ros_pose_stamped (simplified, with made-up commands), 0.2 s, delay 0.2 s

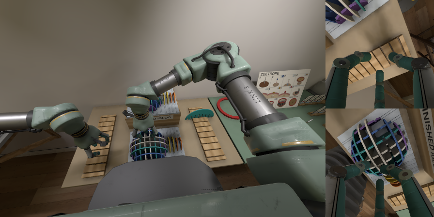R 377 46 190, -1 0 -100, 52 -86 -1, 30, tips 0 -30 146, 8 4 147, -26 15 146. L 339 272 172, 0 -1 -100, -100 0 0, 40, tips 0 28 147, 24 -14 147, -24 -14 147. Base. Camera 103 -6 684, 65 -8 -75, -11 -99 0
right_pose: {position: {x: 0.3769, y: 0.0458, z: 0.1902}, orientation: {x: -0.963, y: -0.268, z: 0.005, w: 0.004}}
right_gripper: {position: 0.0299}
right_thumb: {thumb_x: 0.0000, thumb_y: -0.0298, thumb_z: 0.1463}
right_index: {index_x: 0.0078, index_y: 0.0043, index_z: 0.1466}
right_middle: {middle_x: -0.0258, middle_y: 0.0154, middle_z: 0.1464}
left_pose: {position: {x: 0.3394, y: 0.2717, z: 0.1719}, orientation: {x: 0.707, y: -0.707, z: 0.003, w: 0.002}}
left_gripper: {position: 0.0400}
left_thumb: {thumb_x: 0.0000, thumb_y: 0.0282, thumb_z: 0.1469}
left_index: {index_x: 0.0242, index_y: -0.0137, index_z: 0.1469}
left_middle: {middle_x: -0.0242, middle_y: -0.0140, middle_z: 0.1465}
base: {forward: 0.0000, left: 0.0000, turn_left: 0.000}

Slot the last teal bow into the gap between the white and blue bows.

right_pose: {position: {x: 0.3762, y: 0.0453, z: 0.1772}, orientation: {x: -0.963, y: -0.268, z: 0.001, w: 0.003}}
right_gripper: {position: 0.0305}
right_thumb: {thumb_x: 0.0000, thumb_y: -0.0299, thumb_z: 0.1462}
right_index: {index_x: 0.0088, index_y: 0.0053, index_z: 0.1466}
right_middle: {middle_x: -0.0259, middle_y: 0.0156, middle_z: 0.1465}
left_pose: {position: {x: 0.3397, y: 0.2716, z: 0.1718}, orientation: {x: 0.707, y: -0.707, z: 0.003, w: 0.002}}
left_thumb: {thumb_x: 0.0000, thumb_y: 0.0282, thumb_z: 0.1468}
left_index: {index_x: 0.0241, index_y: -0.0136, index_z: 0.1470}
left_middle: {middle_x: -0.0245, middle_y: -0.0142, middle_z: 0.1472}
